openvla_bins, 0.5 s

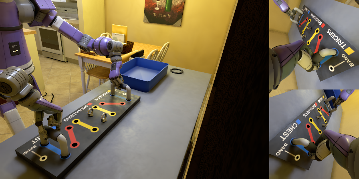R -297 159 608, 14 99 3, 53 -10 84, 12, tips 15 28 124, 15 66 125, 7 44 64, -10 42 57. L -79 -21 981, 42 77 49, 37 -64 68, 13, tips 15 -27 124, 16 -65 125, 6 -44 65, -10 -42 57. Base. Camera 545, 6 -89 -46

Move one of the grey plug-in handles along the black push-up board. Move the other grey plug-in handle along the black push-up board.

134 102 125 127 144 135 0 128 128 128 128 128 128 128 129 128 128 129 127 124 111 109 129 113 119 0 128 128 128 128 128 128 128 127 127 128 127 127 128 128 128
